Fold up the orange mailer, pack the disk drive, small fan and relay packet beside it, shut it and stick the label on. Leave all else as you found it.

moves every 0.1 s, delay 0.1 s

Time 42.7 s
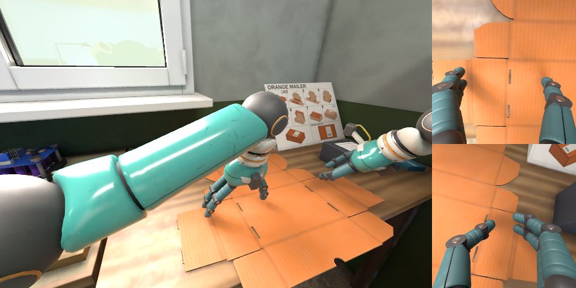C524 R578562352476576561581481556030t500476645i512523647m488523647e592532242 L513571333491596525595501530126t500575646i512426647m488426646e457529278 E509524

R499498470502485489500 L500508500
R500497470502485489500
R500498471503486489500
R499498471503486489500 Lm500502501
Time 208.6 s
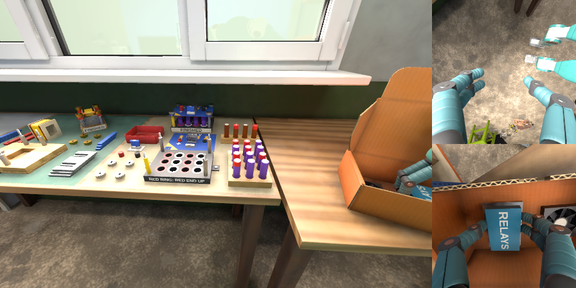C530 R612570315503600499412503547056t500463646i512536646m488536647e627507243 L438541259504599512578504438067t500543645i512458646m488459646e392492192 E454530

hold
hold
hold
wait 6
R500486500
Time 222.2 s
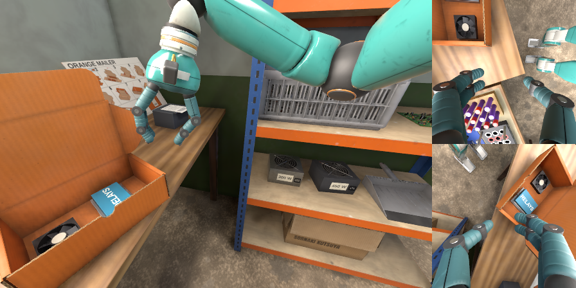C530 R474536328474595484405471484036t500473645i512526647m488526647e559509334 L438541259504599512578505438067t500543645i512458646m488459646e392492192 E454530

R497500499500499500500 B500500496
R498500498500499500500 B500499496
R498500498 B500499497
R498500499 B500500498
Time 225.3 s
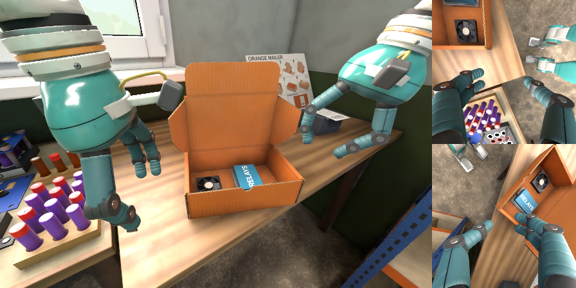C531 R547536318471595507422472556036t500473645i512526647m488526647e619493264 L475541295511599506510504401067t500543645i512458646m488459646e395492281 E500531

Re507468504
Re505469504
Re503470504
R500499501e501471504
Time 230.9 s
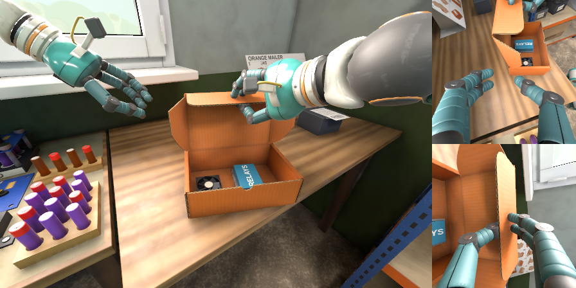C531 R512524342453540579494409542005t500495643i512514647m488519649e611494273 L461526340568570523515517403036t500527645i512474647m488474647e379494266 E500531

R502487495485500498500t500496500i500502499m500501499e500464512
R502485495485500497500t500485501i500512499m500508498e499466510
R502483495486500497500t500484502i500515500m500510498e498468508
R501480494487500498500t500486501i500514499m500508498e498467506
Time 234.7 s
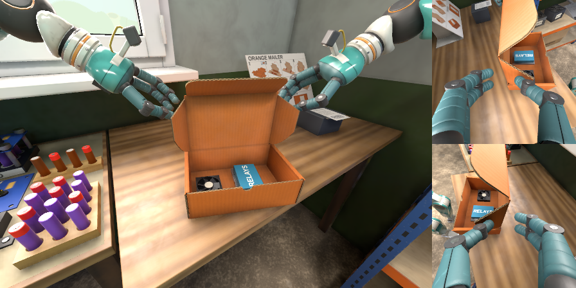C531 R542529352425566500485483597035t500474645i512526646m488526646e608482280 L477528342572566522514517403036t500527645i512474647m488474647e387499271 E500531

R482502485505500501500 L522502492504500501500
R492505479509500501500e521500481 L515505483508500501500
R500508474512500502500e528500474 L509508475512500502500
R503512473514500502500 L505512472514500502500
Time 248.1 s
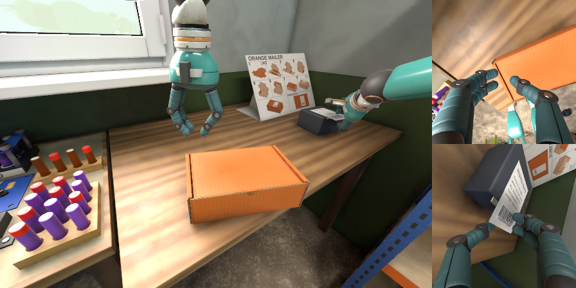C531 R612556396532561573524420556028t500477645i512522647m488522647e598490285 L491538336497600504595504470019t500519645i512482647m488483647e426475298 E500531

Rt500505500m500495500
Rt500505500i500494500m500495500
Rt500505500i500494500m500495500
Rt500505500i500494500m500495500
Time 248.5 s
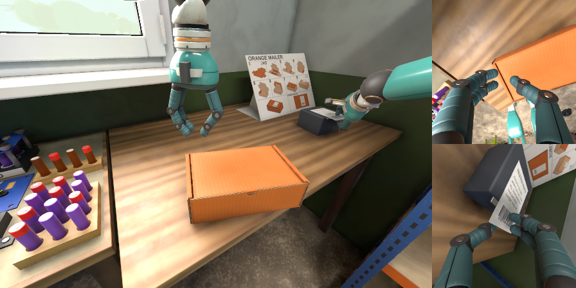C531 R612556396532561573524420556017t500482645i512516647m488517647e597490285 L491538336497600504595503470019t500519645i512482647m488483647e426475298 E500531

Rt500505500i500494500m500495500
Rt500505500i500494500m500495500
Rt500505500i500494500m500495500
Rt500501500i500499499m500495500
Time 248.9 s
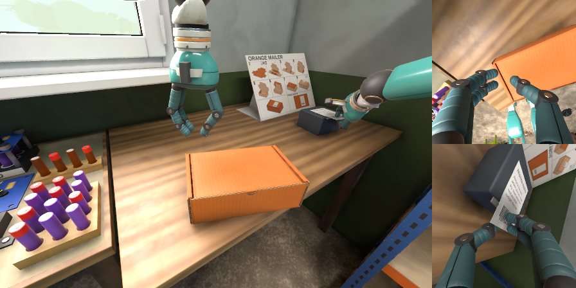C531 R612556396532561573524420556006t500488646i512510647m488511647e597490285 L491538336497600504595503470019t500519645i512482647m488483647e426475298 E500531

Rt500501500i500497499m500499500
Rt500504498i500494497m500497498
Rt500508496i500492497m500495497
Rt500511495i500491496m500494497
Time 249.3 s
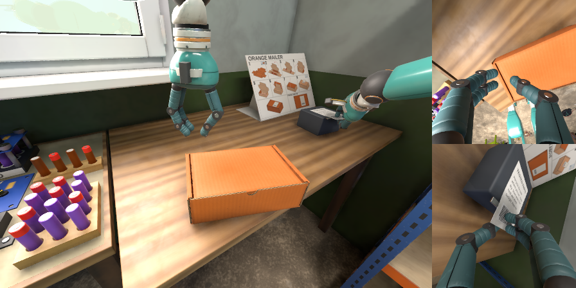C531 R612556396532561573524420556004t500488646i512509647m488509647e598490285 L491538336497600504595503470019t500519645i512482647m488483647e426475298 E500531

R500500500t500509496
R500495499m500493498
R499490498m500493497
R499486497i500494498m500492497e511487498
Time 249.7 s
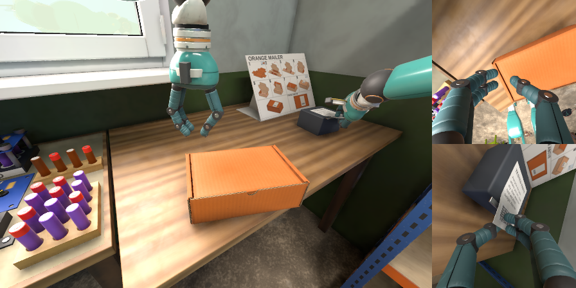C531 R612554396532560573524420555000t500491645i512507646m488510647e598489284 L491538336497600503595503470019t500519645i512482647m488483647e426475298 E500531

R498484497e511485498
R498480496t500505498m500495498
R498476495
R498470496
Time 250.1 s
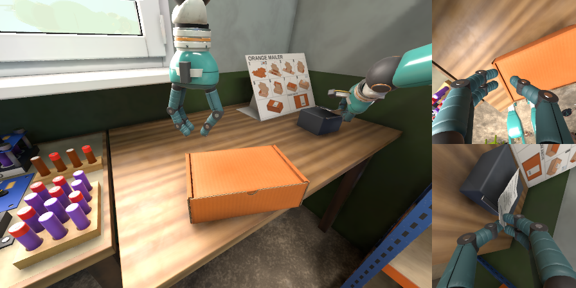C531 R611547395532561573524420556000t500493644i512506646m488507646e603484283 L491538336497600503595503470019t500519645i512482647m488483647e426475299 E500531

R498468496
R498467497
R498471497
R499482499
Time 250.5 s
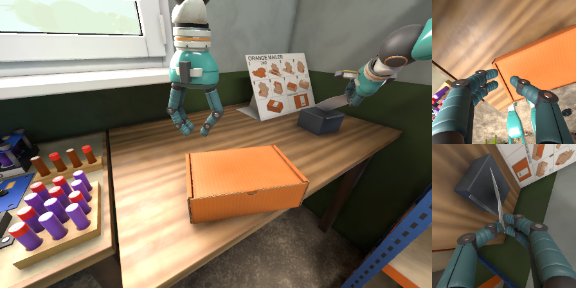C531 R611534393532560573524420556000t500493644i512506646m488507646e609476280 L491538336497600504595503470019t500519645i512482647m488483647e426475299 E500531

hold
hold
R500500500
R498500498
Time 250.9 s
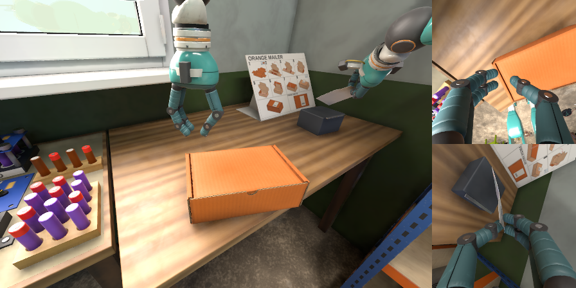C531 R610529392532561573524420556000t500493644i512506646m488507646e611473280 L491538336497600503595503470019t500519645i512482647m488483647e426475299 E500531

R488500488500500498500e505495496
R476500476500501496500e509493493
R468498468500501495500e509494493
R464500465499501495500
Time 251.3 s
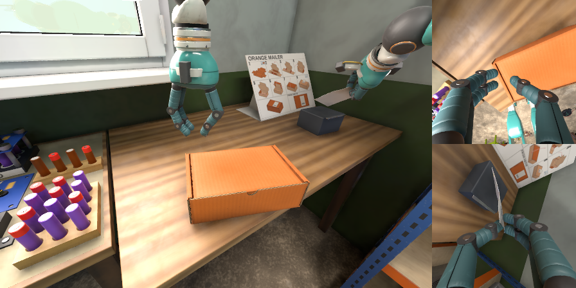C531 R605529387534559573522420555000t500493644i512506646m488507646e613471278 L491538336497600504595504470019t500519645i512482647m488483647e426475298 E500531

R463498464499501494500
R463500463499501494500
R463500464499501494500
R462500464498501494500e492501507
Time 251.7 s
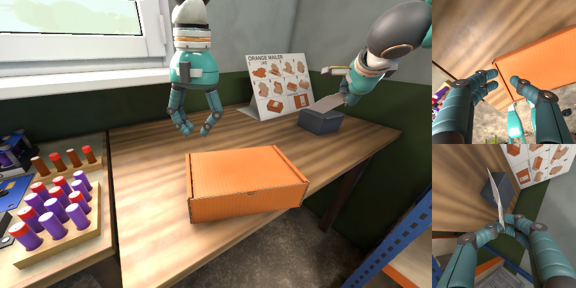C531 R589528371540557572516418556000t500493644i512506646m488507646e615471276 L491538336497600503595503470019t500519645i512482647m488483647e426475298 E500531

R462499464498501494500e488501510
R462499464499501494500e485504512
R462500464499501494500e482508514
R463500464499501494500e479510515
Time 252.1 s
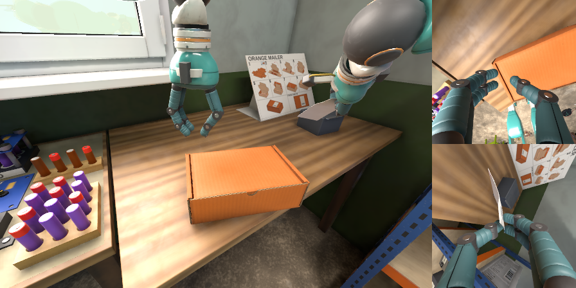C531 R573528355545554571509418557000t500493644i512506646m488507646e610472280 L491538336497600504595504470019t500519645i512482647m488483647e426475298 E500531

R463499464499501494500e475511516
R463498464499501495500e471512516
R466499467499501495500e469511515
R468500471499501495500e461487521
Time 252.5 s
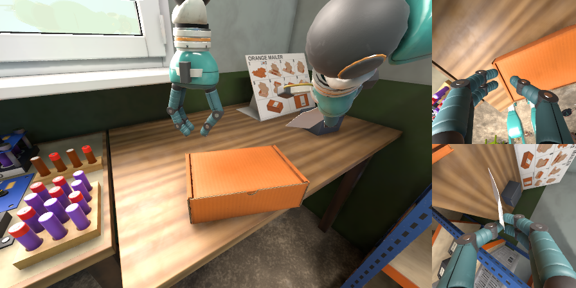C531 R557527339550551570503418558000t500493644i512506646m488507646e600477287 L491538336497600504595504470019t500519645i512482647m488483647e426475298 E500531

R466501475499501495500e445462527
R460499478499501495500e430457525
R454499485499502494500e424466517
R450500495499502494500e424477508
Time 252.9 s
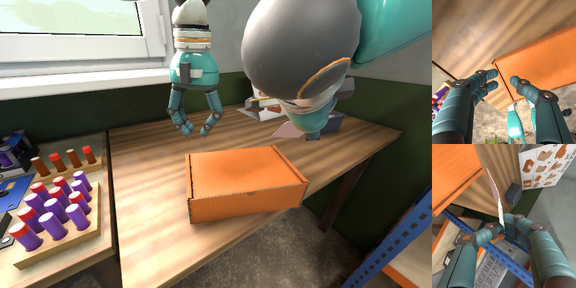C531 R542527328554547569497419558000t500493644i512506646m488507646e577466297 L491538336497600503595504470019t500519645i512482647m488483647e426475298 E500531

R451500504499501495500e430482500
R455501507498501496500e439486495
R466500507499501497500e456490493
R483500504e479496495
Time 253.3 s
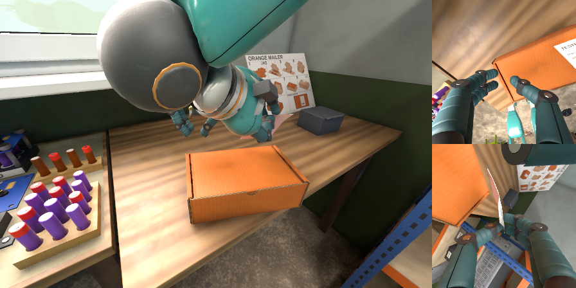C531 R521527328560543568491420559000t500493644i512506646m488507646e546458298 L491538336497600503595504470019t500519645i512482647m488483647e426475298 E500531

R496500501e495498499
hold
hold
R499508500500497502500e498498499 L501499507
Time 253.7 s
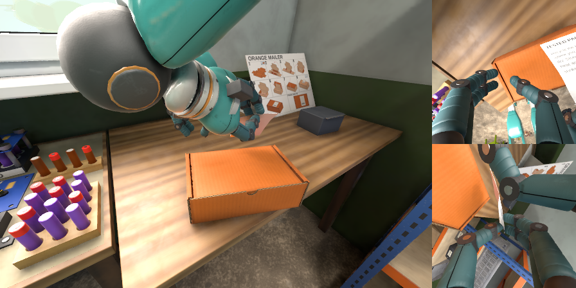C531 R517528329561543567490420559000t500493644i512506646m488507646e540457297 L491538336497600503595504470019t500519645i512482647m488483647e426475299 E500531

R498519497499495503500e494499498 L504502511
R500522494499496503500e490500497 L508504512
R501521492500498502500e488501497 L512505511
R501520490500499501500m500494497e490507498 L522507506
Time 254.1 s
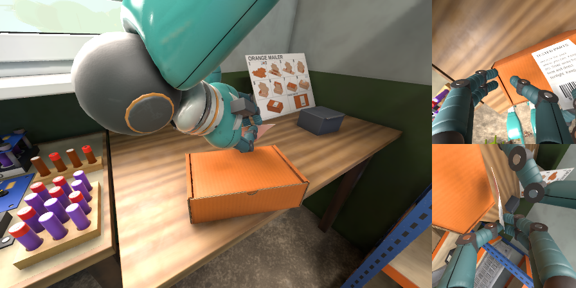C531 R517534328556545570490420560000t500493644i512506646m488507646e538456297 L492539340497600503595503471019t500519645i512482647m488483647e430475299 E500531

R502521488e494513499 L533510500
R503520488 L540511497
R503520489 L540512496
R502520490 L531513496
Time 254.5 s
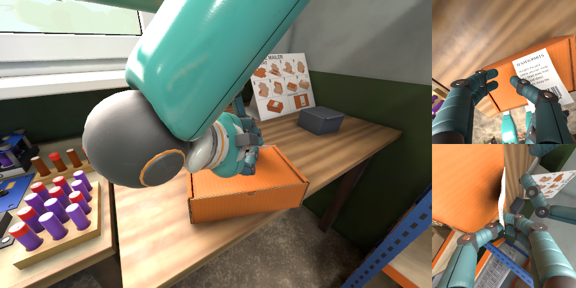C531 R518543323555545570490420559000t500493644i512506646m488506645e535461296 L505542341497600503595503470019t500519645i512482647m488483647e443477299 E500531

R501519492 L520511497
R500511496 L512511497
R500503499 L509512497
L508512497
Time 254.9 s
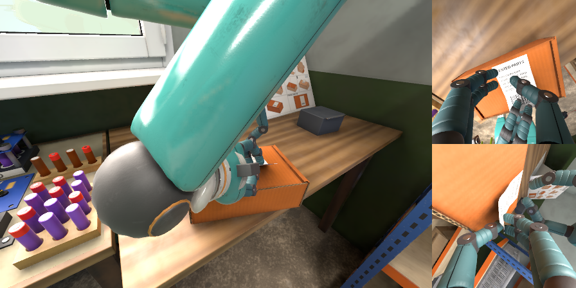C531 R518550320555545570490420559000t500493644i512506646m488506645e534468295 L515548339497600503595504471019t500519645i512482647m488483647e454480298 E500531

L508512497
L508512497
L507511498
L504507498
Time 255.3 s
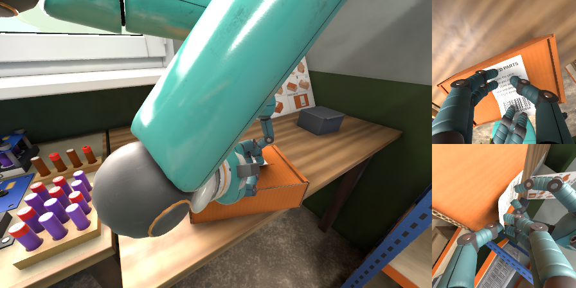C531 R518550320555546570490420559000t500493644i512506646m488506645e534468295 L519553338497600503596504471019t500519645i512482647m488483647e458483296 E500531

hold
L500506499t500504502
R500500500 Lt500505502
Rt500504499i500496499m500496499 Lt500506502
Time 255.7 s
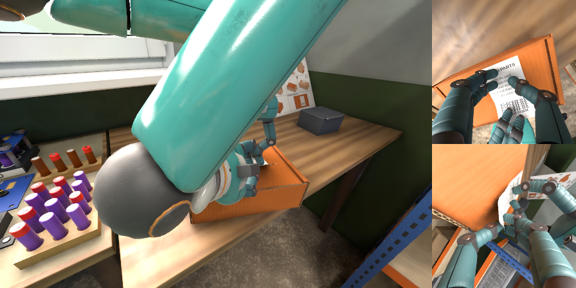C531 R518550320555546570490420560000t500492644i512506646m488506645e534468295 L520554338498600504596503471016t500515644i512482647m488482647e459484296 E500531

R500498500t500501500i500499500m500499500 Lt500507503
R500497500t500499500i500501500m500501500
Rt500498500i500502500m500502500 Lt500508503i500501500
R500498500499500500500t500497500i500504500m500504500
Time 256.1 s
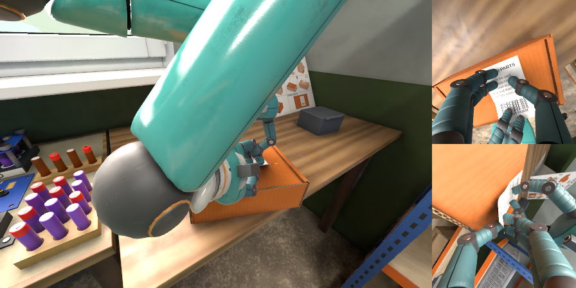C531 R518550320555546570490420560000t500491645i512506647m488507646e534468296 L520553338498600504596503471016t500515644i512482647m488482647e459484296 E500531

R501498496493500499500t500496500i500505500m500505500 Lt500509504
R502499492487500498500t500494500i500507500m500505501 Lt500510504
R502500489486500498500t500495500m500504501e506490502 Lt500511504
R501499486489500498500t500495499i500504500m500503501
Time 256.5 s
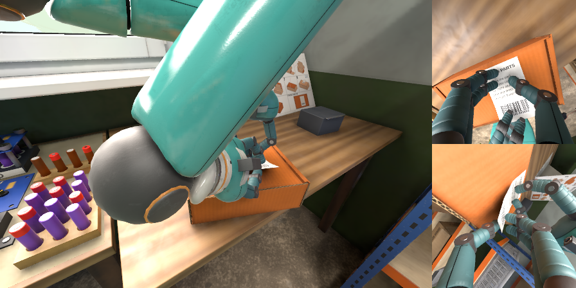C531 R519550318555551566489427567008t500486646i512511646m488511646e536466296 L520553337498600503595503470017t500517645i512483646m488482647e459484296 E500531

R501499484493500499500t500496499 Li500499500
R502499484m500502500 Lt500508503
R502499484501500500500
R501499484503500500500t500498500 Lt500505502
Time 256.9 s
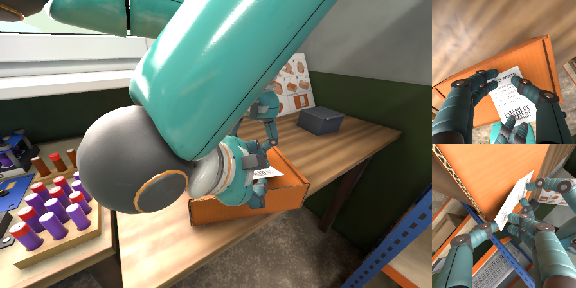C531 R520550313556557560488434574015t500482645i512514647m488514647e537464297 L521553337499600503595502470022t500521646i512482646m488482647e459484296 E500531

R500499491t500502500
Rt500503501 Lt500503501
hold
Lt500502501
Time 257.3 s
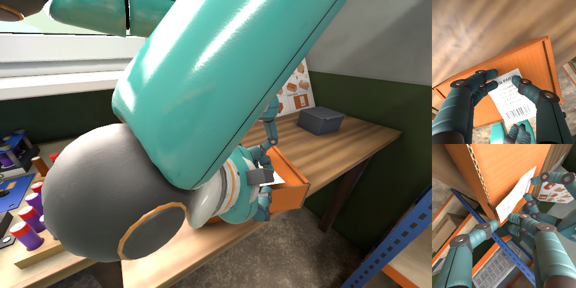C531 R520549309556555562487432572015t500482645i512515647m488515646e536465296 L521553337499600503595502470023t500522646i512482647m488482647e459484296 E500531

Lt500502501
R500500501501499501500t500496500i500504500m500504500 L497505501t500501501
R501501498504496505500 L497498500e499494502
R501502495508492508500i500504500 L496491499t500500501
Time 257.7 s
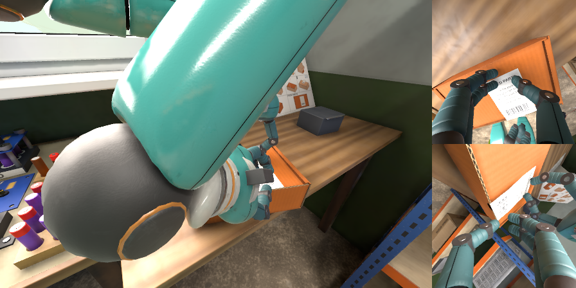C531 R520549309556555562488431572015t500483646i512515646m488516646e536465296 L521553337499600503595502470023t500522646i512482647m488482647e458484296 E500531

R500502493511489510500 L490490497t500498500
R500503493511489510500 L480494494t500497499
R500504494510489510500 L472500493t500497499
R499504495509488510500e495505498 L469501492t500498499
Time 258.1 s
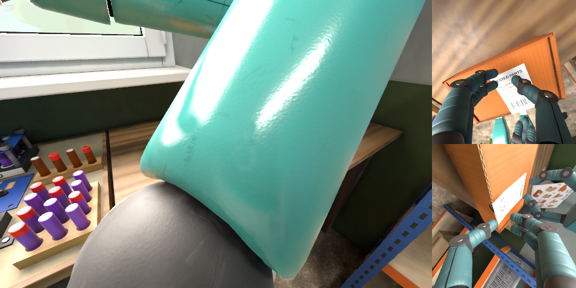C531 R520550306538552577488421560022t500480646i512519647m488519646e536466296 L516550336497600504595504471022t500521647i512482647m488482647e452481298 E500531

R499504497506487510500 L468501492499499500500
R499504499503486510500e510503503 L468502492
R500505501500486510500e522504506 L473504493
R500505502499485509500e527502506 L480507495
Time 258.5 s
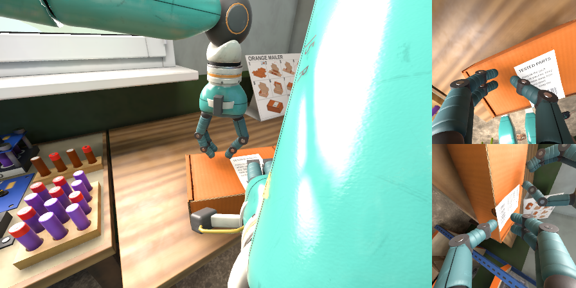C531 R519551305514548586491414550022t500480646i512519647m488519646e537467296 L502550333498600504596503471020t500519646i512482647m488482647e436482298 E500531

R499505504499484509500e529500505 L489509498
R499505503498485509500e529500504 L496513499
R500504502499490505500e519500503 L500510499
hold
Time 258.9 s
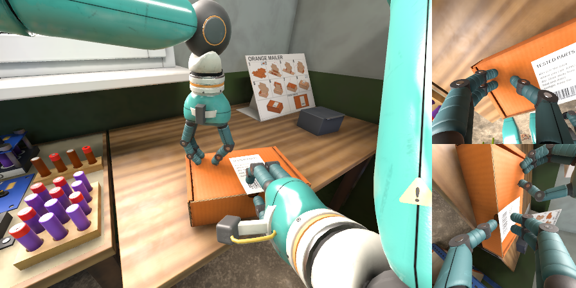C531 R518554306488550586492413549022t500480646i512519647m488519646e549468299 L497554332498600503596503471019t500518645i512482647m488482647e431483297 E500531

L499506500
R499500500
R500500501498500500500t500499500i500501500m500501500 Lt500502501
R500500503492499501500e517489502
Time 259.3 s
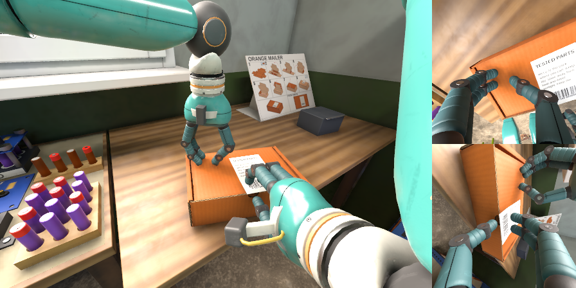C531 R517554306485550585491413549022t500480646i512519647m488519646e551468299 L497554332498600503596503471019t500518645i512482646m488482647e431484298 E500531

R500500505487497502500t500498500i500502500m500502500e533480503
R500500506484495502500e540476500 Lt500503501
R499500506483495502500t500498500i500502500m500502500e541475497
R500501506483496502500e539478495
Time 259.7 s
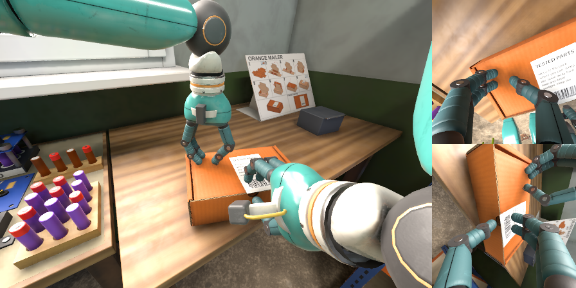C531 R517554308481563575490422562025t500478646i512520647m488520647e562461299 L497553332498600503596503471019t500518645i512482646m488482647e431483298 E500531

R500501506483496503500t500498500i500502500m500502500e536481493 Lt500503502i500501501
R499501506483495503500e533482492
R499500506483495502500t500498500i500502500m500502500e526483491
R499500506483495502500 Lt500504502
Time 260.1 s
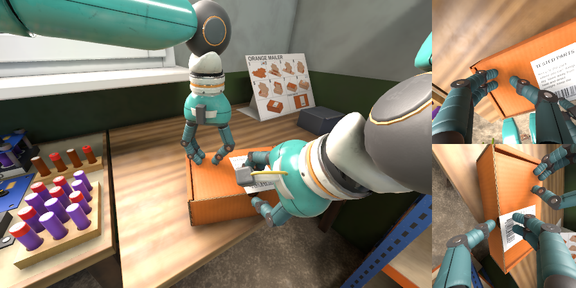C531 R517555309474579556488440579029t500476646i512522647m488522647e577452297 L497553332498600503596503471019t500518645i512482647m488482647e431483298 E500531

R499500507484496503500
R499501507490497502500m500501500
R498500508 Li500500499
R499498506499500500500
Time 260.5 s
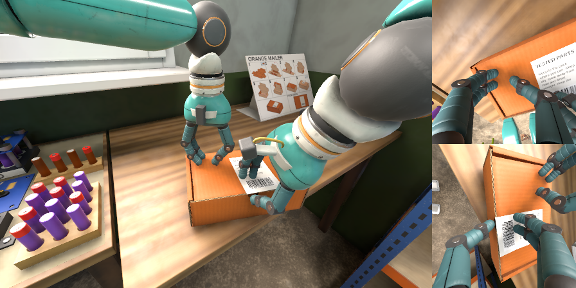C531 R517555312469588537484457589032t500475646i512524647m488524647e581445294 L497554332498600503596503471019t500518645i512483647m488482647e431484298 E500531

R499496504
R499495503 Lt500505502
R499495503
R500494503t500502499
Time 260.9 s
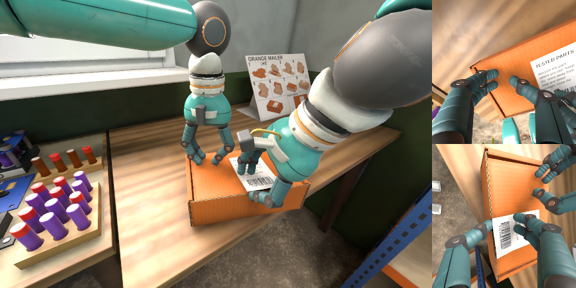C531 R516554313469588536484458589033t500474646i512524647m488524647e580443294 L497554332498600503596502471018t500518645i512483646m488482647e431484298 E500531

R500494502 Lt500506502
R500496501
Rt500499500
R500500500t500499500
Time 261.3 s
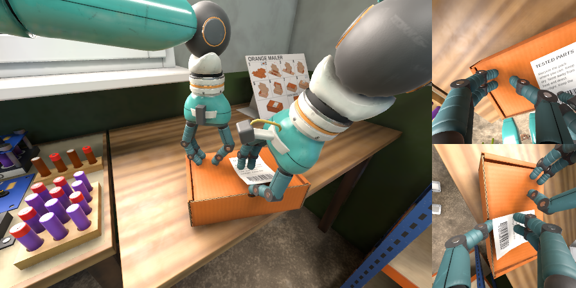C531 R516552314469588536484458589031t500476645i512524647m488524647e580441293 L497554332498600503596502471018t500518645i512483646m488482647e431484297 E500531

Lt500506502
hold
R501500501501500500500 Lt500507502
R503500502504500500500t500503499i500497499m500497499
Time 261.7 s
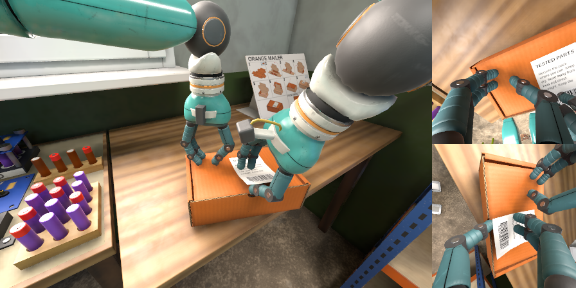C531 R516551314469588536484458589032t500475645i512524647m488524647e580441293 L497554332498600503596502471019t500518645i512483646m488482647e431484297 E500531

R506500503508500501500t500503500i500498500m500497500
R507500504510500502500t500502500i500498500m500498500e518516498
R508500504510500502500t500504499i500496499m500496499e517515498
R508500504510500502500t500500501i500499500m500499500e515515498
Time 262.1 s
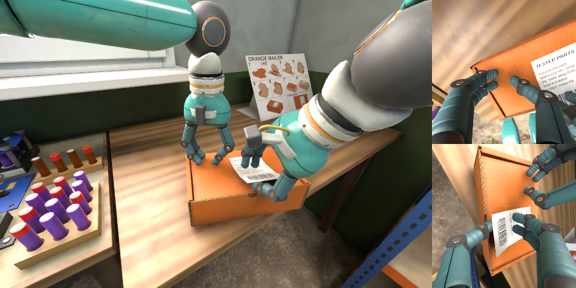C531 R518551315468584545485449585028t500477645i512522646m488522646e585445293 L496554332498600503596502471019t500519645i512483646m488483647e431484297 E500531

R507501503509500502500t500503499i500497499m500497499e514515498
R504500503t500500501i500500501m500500501e509509498
R502500502502500500500t500502500i500499500m500499500 Lt500507502
Rt500498501i500501501m500501501
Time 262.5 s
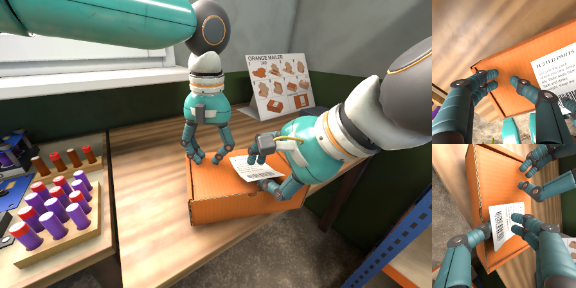C531 R520550316466577554486439578023t500479645i512519646m488520646e591450292 L496553332498600503596503471019t500519645i512483646m488482647e431483298 E500531

R500501500t500500501
R500500500 Lm500499500
R500497501
R501493503
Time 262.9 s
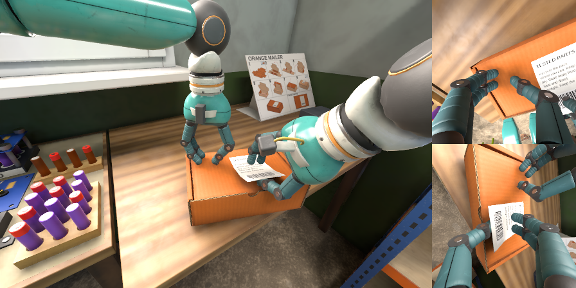C531 R521550316466576555486438577025t500479646i512520647m488520647e591450292 L496553332498600503596503471019t500519645i512483646m488483647e431483298 E500531

R501492504
R500492505 Lt500507503
R500493505
R500493505
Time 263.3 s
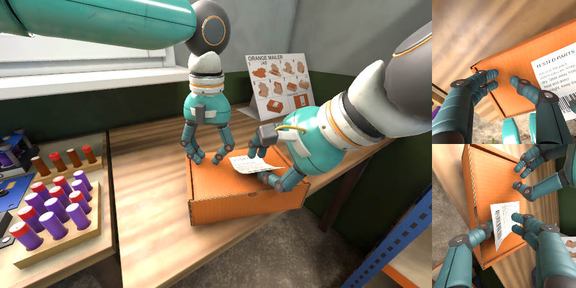C531 R521547318466576555486438577024t500479646i512521647m488521647e591447291 L496553332498600503596503471019t500519645i512483646m488482647e431483298 E500531

R500496504
hold
hold
hold
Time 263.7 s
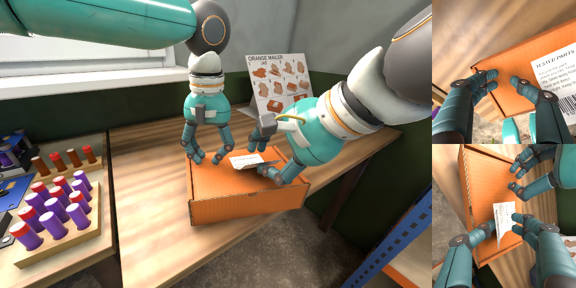C531 R521545319466576555486438577024t500479646i512521647m488521647e592445290 L497553332498600503596502471019t500519645i512483646m488482647e431483298 E500531

Rt500506500i500494500m500494500
hold
Rt500507500i500494500m500494500
Rt500506500i500494500m500494500
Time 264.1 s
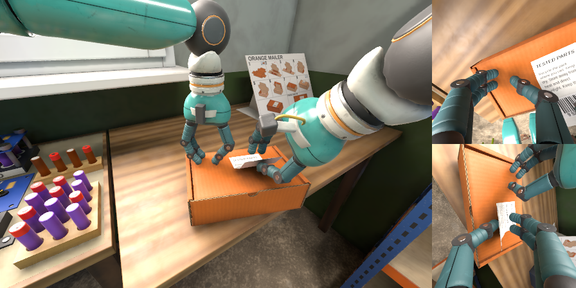C531 R521545319466576555486438577015t500484646i512516647m488516647e592445290 L497553332498600503596502471019t500519645i512483646m488482647e431483298 E500531

Rt500506500i500494500m500494500
Rt500506500i500494500m500494500
Rt500506499i500494499m500494499
Rt500505499i500494499m500494499 Lt500507502
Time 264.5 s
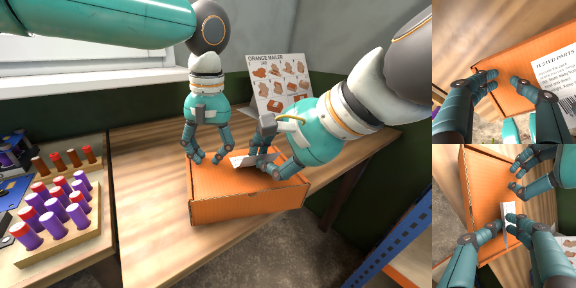C531 R521545319466576555486438578002t500491646i512510647m488510647e592445290 L497553332498600503596502471019t500519645i512483646m488482647e431483298 E500531

R500499503498500500500t500503499i500498499m500498499
R499497506495500499500t500506497i500496498m500496498
R499495509494500499500t500509495i500494497m500494497e494485498 Lt500506502
R499495509493500499500t500509496e495486498
